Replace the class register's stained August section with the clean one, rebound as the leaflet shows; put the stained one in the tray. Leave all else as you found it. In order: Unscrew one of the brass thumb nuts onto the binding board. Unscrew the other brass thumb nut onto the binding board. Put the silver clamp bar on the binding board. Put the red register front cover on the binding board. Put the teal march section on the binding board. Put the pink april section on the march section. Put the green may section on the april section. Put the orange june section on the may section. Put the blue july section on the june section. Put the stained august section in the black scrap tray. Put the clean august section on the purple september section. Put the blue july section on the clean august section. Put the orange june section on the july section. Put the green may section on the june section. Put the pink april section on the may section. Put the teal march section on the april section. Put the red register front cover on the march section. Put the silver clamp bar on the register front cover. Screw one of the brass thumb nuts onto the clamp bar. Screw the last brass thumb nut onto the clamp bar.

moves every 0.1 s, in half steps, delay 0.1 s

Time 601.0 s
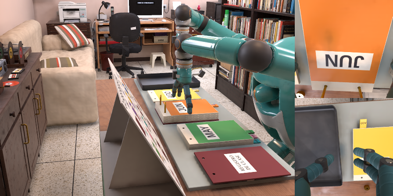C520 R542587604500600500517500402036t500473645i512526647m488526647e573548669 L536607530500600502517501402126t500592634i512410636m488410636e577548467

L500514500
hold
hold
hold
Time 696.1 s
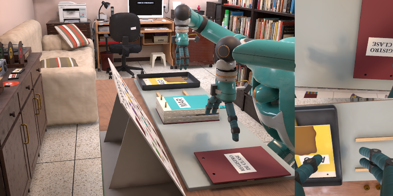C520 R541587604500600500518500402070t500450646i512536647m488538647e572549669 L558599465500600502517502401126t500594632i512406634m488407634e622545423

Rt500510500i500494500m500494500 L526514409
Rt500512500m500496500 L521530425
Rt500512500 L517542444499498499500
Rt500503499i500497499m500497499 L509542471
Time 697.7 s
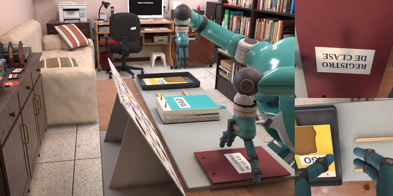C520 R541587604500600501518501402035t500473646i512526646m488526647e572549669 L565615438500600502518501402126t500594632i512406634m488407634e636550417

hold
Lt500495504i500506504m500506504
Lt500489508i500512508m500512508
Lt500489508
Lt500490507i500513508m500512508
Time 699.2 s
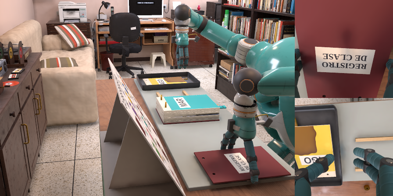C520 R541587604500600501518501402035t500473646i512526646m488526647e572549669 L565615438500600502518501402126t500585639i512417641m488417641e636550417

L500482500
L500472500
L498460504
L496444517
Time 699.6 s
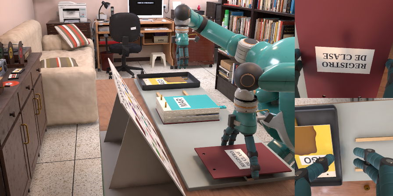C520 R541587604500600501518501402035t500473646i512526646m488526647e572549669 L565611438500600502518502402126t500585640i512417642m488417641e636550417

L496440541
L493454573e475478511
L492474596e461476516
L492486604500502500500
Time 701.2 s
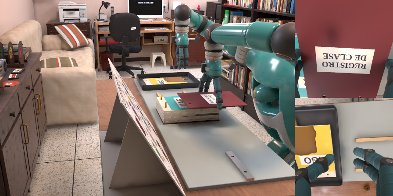C520 R541587604500600501518501402035t500473646i512526646m488526647e572549669 L560596520500600501516501401126t500585640i512417642m488417641e593534450

L478498571
L471502534
L471502507
L483502496
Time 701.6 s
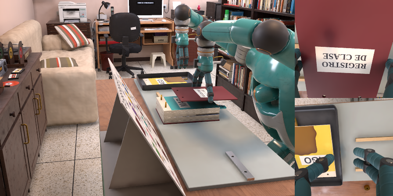C520 R541587605500600501518501402035t500473646i512526646m488526647e572549669 L555596533500600501515501401126t500585640i512417642m488417641e585534464

hold
hold
hold
L485500498
L469502496
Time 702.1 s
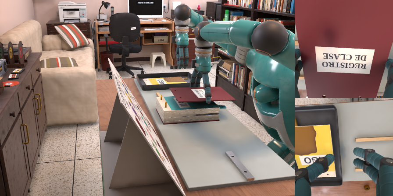C520 R541587604500600501518501402035t500473646i512526646m488526647e572549669 L553597532500600502515502401126t500585640i512417642m488417641e585534464

L455504492
L448504490
L455504492
L468502494
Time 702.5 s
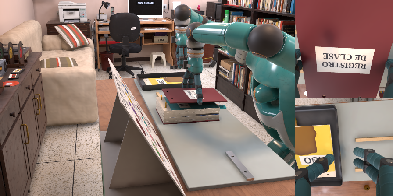C520 R541587604500600501518501402035t500473646i512526646m488526647e572549669 L544597531500600502515502401126t500585640i512417642m488417641e582537466

L483504499
L496508501m500507503
L500510500
L500508500
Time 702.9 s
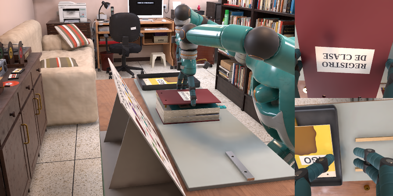C520 R541587604500600501518501402035t500473646i512526646m488526647e572549669 L540598530500600502515502401126t500585640i512417642m488417641e581539467

L500504500
hold
hold
L501510499
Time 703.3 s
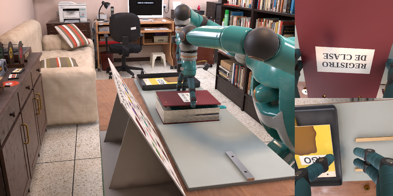C520 R541587604500600501518501402035t500473646i512526646m488526647e572549669 L540600530500600502515502401126t500585640i512417642m488417642e581539467

L501518499
L501520499
L500514500
L500508500
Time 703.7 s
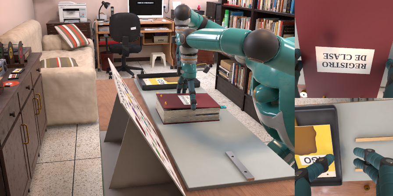C520 R541587604500600501518501402035t500473646i512526646m488526647e572549669 L540603530500600502516502401126t500585640i512417642m488417641e580540467

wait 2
Lt500496502i500502501m500503502
L500500500t500499500i500500501m500500501
Lt500501499i500499499m500499499
Lt500503498i500498498m500498498
Lt500504498i500496497m500496497
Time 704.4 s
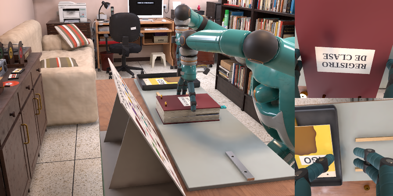C520 R541587604500600501518501402035t500473646i512526646m488526647e572549669 L540604530500600502516502401126t500586639i512416641m488416641e580541467

L500496500t500508494i500492494m500492494
L500480500i500491494m500492494
L499462501
L499456501i500497498
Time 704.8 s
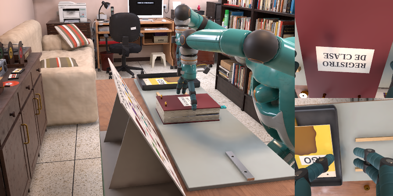C520 R541587604500600501518501402035t500473646i512526646m488526647e572549669 L540602530500600502515502401126t500593634i512409636m488410636e581540467

L500462500i500499499
L500476500
hold
hold
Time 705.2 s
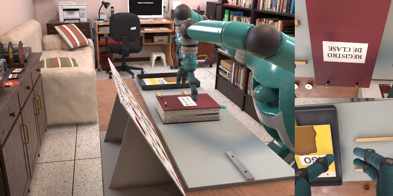C520 R541587604500600501518501402035t500473646i512526646m488526647e572549669 L540594530500600502515502401126t500595632i512406634m488407634e582537468

hold
Lt500499501i500501501m500500501
Lt500494504i500506504m500505504
Lt500488509i500512509m500512509
Lt500484511i500517511m500517511
Lt500486509i500515509m500515509
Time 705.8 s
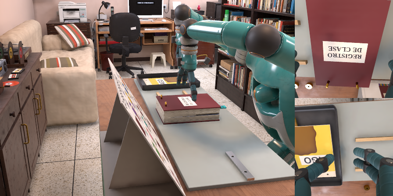C520 R541587604500600501518501402035t500473646i512526646m488526647e572549669 L540594530500600502515502401126t500587639i512414640m488414640e582537468

hold
hold
hold
hold
R486504491 L502500487500506500500t500491500i500509500m500509500
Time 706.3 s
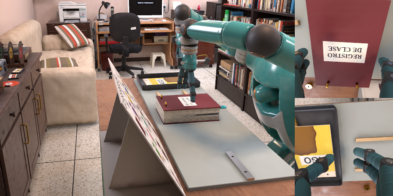C520 R541587604500600501518501402035t500473646i512526646m488526647e572549669 L540594530500600502515502401126t500575645i512426646m488426647e582537468

R471510480 L507502472500512500500t500488500i500512500m500512500
R459516472 L512504457500520500500t500490500i500511500m500511500
R452518468e463504468 L516504446500526500500t500492499i500511499m500510499
R449518468 L518504436499530499500t500493500i500511500m500511500
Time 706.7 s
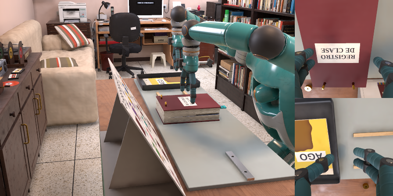C520 R536588601500600500518500402035t500473646i512526646m488526647e567551665 L541595525500600502507502400109t500564646i512437647m488438647e584538462

R449516468 L519504432499534499500t500494500i500511500m500511500e531504445
R449518468 L521504430499534499500t500494500i500512500m500512500
R451518466 L521506430500534500500t500493500i500512496m500511497
R451520466 L521508430500534500500t500492499i500512491m500511491
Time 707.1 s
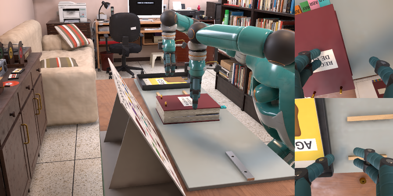C520 R525592594501600500518500402035t500473646i512526646m488526647e559552657 L545595510500600501482501402088t500556646i512451647m488451647e590539450

R449518468 L519504429499534499500t500492500i500513485m500513485
R449518468 L519504429499534499500t500491497i500511488m500511487
R449518468 L521506430499534499500t500491493i500510493m500511492
R449516468 L521506430500534500500t500491490i500510498m500510498
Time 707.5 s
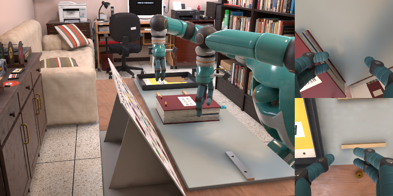C520 R513596586501600500518500402035t500473646i512526646m488526647e551555648 L549597494500600501457501410061t500546645i512468633m488468633e599542439

R451516466 L519504429500534500500t500488487i500506500m500506500
R451518466 L519504429499534499500t500489491i500505500m500505500
R449518468 L521506430499534499500t500491495
R449518468500500503500 L521506430500534500500t500494498
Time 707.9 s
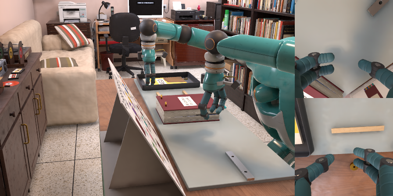C520 R502600579501600500518500402035t500473646i512526646m488526647e545558638 L554598479501600501435501424038t500532631i512477631m488476631e609545429

R452520468 L519504429500534500500t500495500e549504474
R458522471e485504454 L519506429499536499500t500495500
R462526475501500501500 L521506430500536500500
R471528483 L522506429500534500500
